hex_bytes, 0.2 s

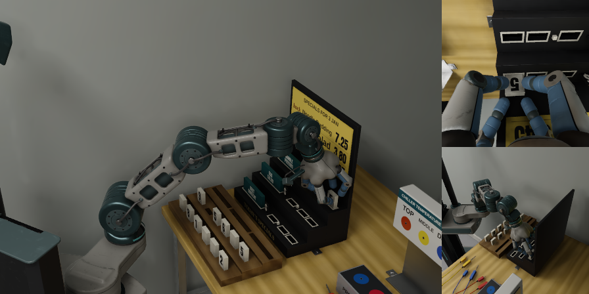R 309 938 1410, 40 89 24, 28 -37 89, 36, tips 0 -27 157, 28 0 157, 0 28 158, -28 0 157. Base. Camera 1101, 0 49 87, 100 0 0

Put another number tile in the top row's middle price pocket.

80B81A65C81B80C7FFC6C800800800800800800800800800800800800800800800
